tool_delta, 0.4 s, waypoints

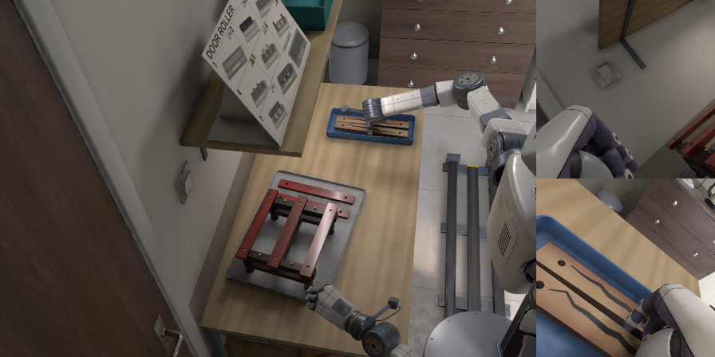R 247 1483 1518, 0 100 0, 28 0 96, 17, tips 16 25 124, 15 69 125, 7 45 63, -10 43 56, -22 42 51. L -11 1282 704, -55 67 50, 50 74 -45, 0, tips 21 -44 81, 18 -48 124, 6 -44 74, -10 -40 66, -22 -38 59. Base. Camera 1504, -8 75 66, 99 10 0

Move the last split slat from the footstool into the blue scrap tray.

R500500500500500500506t499497500i501505500m500500501r500499500l501500500 L500500500t500499500i500500500m500500500r500500500l500500501 B500500500
